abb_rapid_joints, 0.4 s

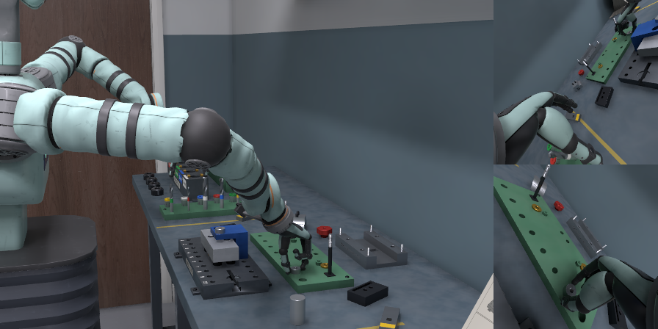R joints 83 41 -101 83 60 -44 84, 576 -109 30, 0 0 -100, 97 26 0, 13, tips 13 22 105, 12 59 105, 5 36 62. L joints 105 97 -123 127 65 -35 65, 426 323 155, 1 -1 -100, -97 25 -1, 79, tips 13 6 104, 20 -85 105, 6 -86 105. Torso joints 310. Base. Camera 157 -1240 500, 26 94 -20, 96 -27 -1
T_ROB_R: MoveAbsJ [82.9,41.4,-101.1,83.4,60.3,-44.4,84.3], vmax, fine, tool0;
T_ROB_R: g_MoveTo 12.9;
T_ROB_R: Set_thumb [12.6,22.0,104.9];
T_ROB_R: Set_index [12.3,58.8,105.3];
T_ROB_R: Set_middle [5.4,36.2,61.9];
T_ROB_L: MoveAbsJ [105.0,96.8,-122.5,126.7,65.0,-35.4,64.9], vmax, fine, tool0;
T_ROB_L: g_MoveTo 79.4;
T_ROB_L: Set_thumb [13.2,6.5,104.3];
T_ROB_L: Set_index [20.4,-85.3,104.9];
T_ROB_L: Set_middle [5.5,-85.6,105.3];
Set_torso [309.8];
Set_base [0.0,0.0,0.0];

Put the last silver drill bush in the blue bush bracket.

T_ROB_R: MoveAbsJ [82.7,41.2,-101.1,83.1,60.4,-44.4,84.2], vmax, fine, tool0;
T_ROB_R: g_MoveTo 0.0;
T_ROB_R: Set_thumb [13.3,30.3,104.2];
T_ROB_R: Set_index [13.3,50.5,105.5];
T_ROB_R: Set_middle [5.4,36.3,62.1];
T_ROB_L: MoveAbsJ [105.0,96.6,-122.6,126.6,65.1,-35.3,64.8], vmax, fine, tool0;
T_ROB_L: g_MoveTo 79.7;
T_ROB_L: Set_thumb [13.3,6.4,104.4];
T_ROB_L: Set_index [20.1,-85.9,104.7];
T_ROB_L: Set_middle [5.5,-85.1,105.2];
